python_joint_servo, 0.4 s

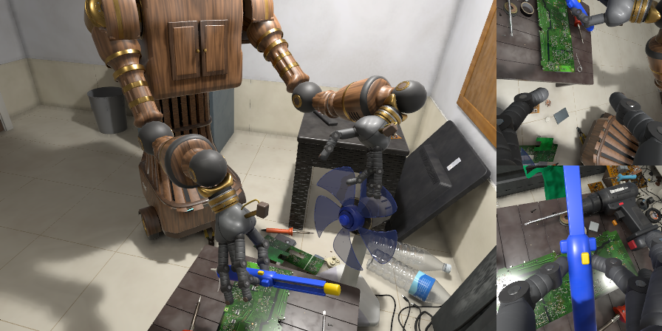R joints 27 -7 80 2 -67 61, 747 -150 169, 65 14 -74, 42 -89 19, 18, tips 0 -18 144, 23 78 145, 0 18 146, -23 77 145. L joints 45 7 66 60 -108 62, 663 122 294, -4 -77 -63, -69 -43 58, 69, tips 0 44 145, 23 -103 129, 0 -43 147, -23 -103 129. Torso joints 369. Camera 1121 -414 685, -73 45 -51, 51 86 3
right.servo_j([0.474, -0.119, 1.405, 0.030, -1.161, 1.072])
right.gripper.move(0.018)
right.move_thumb(0.000, -0.018, 0.144)
right.move_index(0.023, 0.078, 0.145)
right.move_middle(0.000, 0.018, 0.146)
right.move_ring(-0.023, 0.077, 0.145)
left.servo_j([0.791, 0.126, 1.158, 1.044, -1.891, 1.078])
left.gripper.move(0.069)
left.move_thumb(0.000, 0.044, 0.145)
left.move_index(0.023, -0.103, 0.129)
left.move_middle(0.000, -0.043, 0.147)
left.move_ring(-0.023, -0.103, 0.129)
torso.move(0.369)

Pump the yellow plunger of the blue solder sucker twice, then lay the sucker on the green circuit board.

right.servo_j([0.530, -0.153, 1.321, -0.115, -1.241, 1.398])
right.gripper.move(0.003)
right.move_thumb(0.000, 0.010, 0.129)
right.move_middle(0.000, -0.025, 0.119)
left.gripper.move(0.070)
left.move_thumb(0.000, 0.045, 0.145)
left.move_index(0.023, -0.102, 0.129)
left.move_ring(-0.023, -0.102, 0.129)
